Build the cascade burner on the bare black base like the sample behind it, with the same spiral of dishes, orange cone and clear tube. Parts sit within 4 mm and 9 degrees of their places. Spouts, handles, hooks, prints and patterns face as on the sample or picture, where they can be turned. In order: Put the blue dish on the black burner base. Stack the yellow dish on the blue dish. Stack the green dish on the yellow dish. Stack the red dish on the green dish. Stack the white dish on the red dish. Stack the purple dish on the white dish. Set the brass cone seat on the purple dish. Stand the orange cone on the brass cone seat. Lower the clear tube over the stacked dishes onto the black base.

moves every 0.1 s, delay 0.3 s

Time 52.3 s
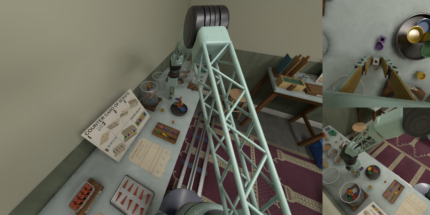C549 R524687457500600500472500404043e534525368

hold
hold
hold
R500491499500499500500
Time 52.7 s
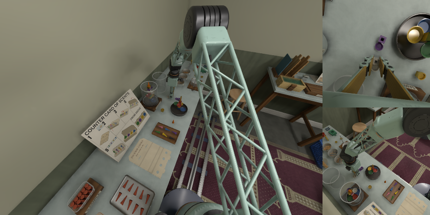C549 R524687457500600500472500404022e534525368

R500482498500497500500
R501476496500491500500
R502479494500486499500
R503481494499482500500
R502484494499481500500
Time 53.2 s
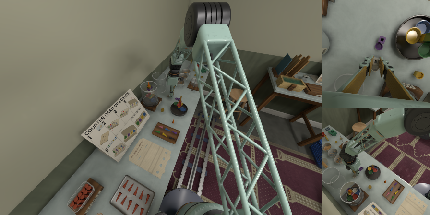C549 R524682456500600501475501403022e534520366

R502488495499481500500
R502488495499481500500
R502488495499481500500
R502488495499480500500
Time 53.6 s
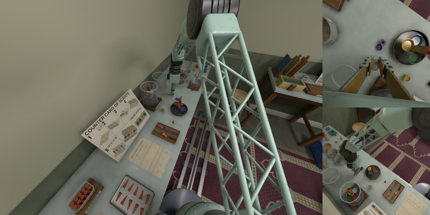C549 R525675454500600501502501400022e535515362

R502488495500480500500
R502488494500481500500
R502489494499481500500
R502488494499481500500
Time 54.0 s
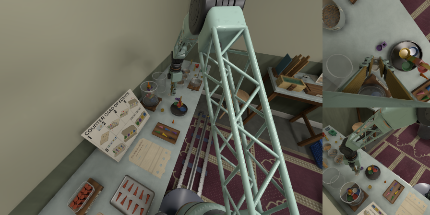C549 R525670452500600500531500405022e536510360

R502488494499481500500
R502488494500481500500
R502489494500481500500
R503489493499481500500
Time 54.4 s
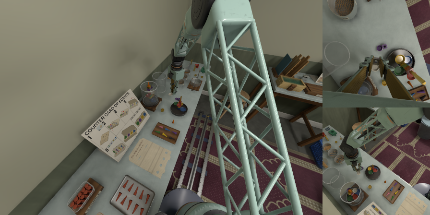C549 R526665449500600500556500417022e536506357

R503489493499481500500
R503489494499480500500
R502489493499480500500
R502489493499481500500
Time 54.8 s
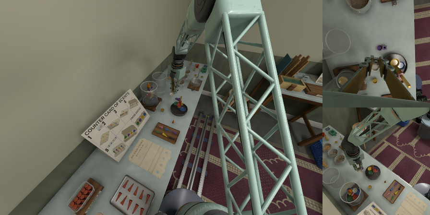C549 R527660446500600500578500437022e537501354

R503489492500481500500
R503490493500481500500
R503490492500481500500
R503490492499481500500
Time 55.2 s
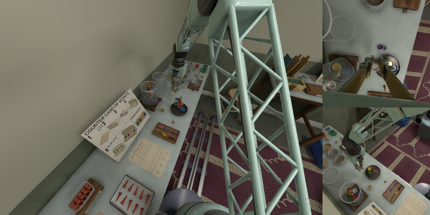C549 R528655443500600500593500462022e538497351

R503489492499481500500
R503490493499481500500
R503491492499480500500
R503490491500480500500
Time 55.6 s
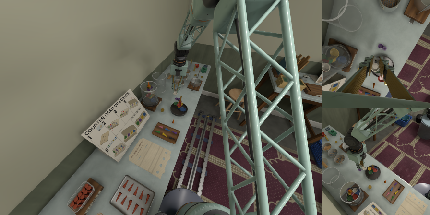C549 R530651440500600500600500490022e539493347

R503490491500481500500
R503491491499481499500
R503492491499481499500
R503491491499481500500
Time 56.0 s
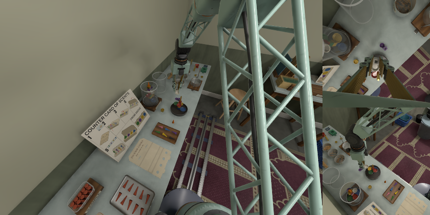C549 R531647436500600500598500520022e540489343

R503491490500481500500
R503493490499481500500
R504493489499480500500
R504493490499480500500
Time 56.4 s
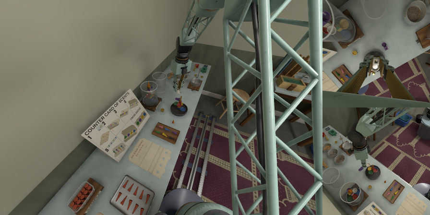C549 R532643433500600500588500547022e540485340

R504494489499481500500
R504496489499481500500
R504495488500481500500
R505495487500481500500
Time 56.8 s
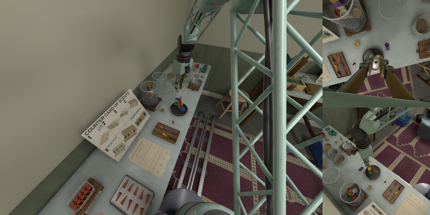C549 R534640428500600500571500570022e541481336

R506499484500482500500
R506503483499485500500
R505507486499490500500
R503510491499494500500
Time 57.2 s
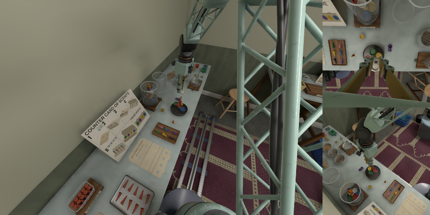C549 R536638423501600500548500588022e542477332

R502509496
hold
hold
hold
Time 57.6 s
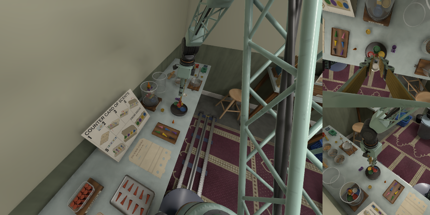C549 R538642417500600500536500593022e543477332

R500503500
R499506500501499499500
R499509501
R500509500
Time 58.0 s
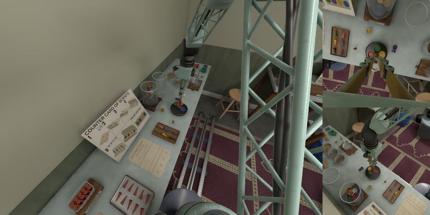C549 R538643417500600499536501593022e543477332

R501515500
R500522500
R500527501
R500525500
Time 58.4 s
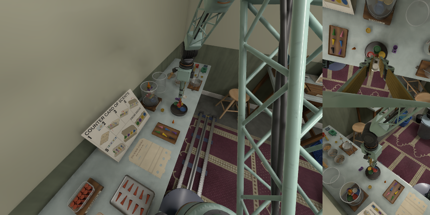C549 R538647418501600500535500594022e542479334

R500518500
R500511500
R500505500
hold
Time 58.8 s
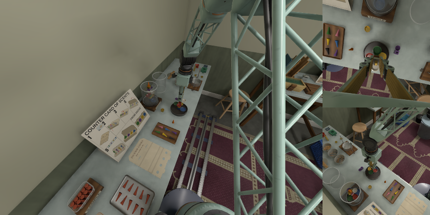C549 R538657417501600500535499594022e542484339

hold
hold
R500500500500500500521
hold
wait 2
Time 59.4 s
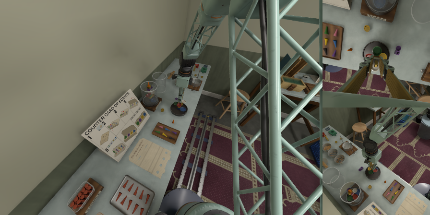C549 R538659418501600500535499594022e542485340

hold
hold
R504497499
R510491496501502500500
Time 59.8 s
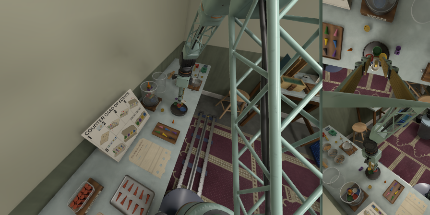C549 R538659418501600500535499594043e542485340

R518484495503503499500
R526479496507503497500
R527483502512503495500
R522491509516502494500
R513500515517501495500
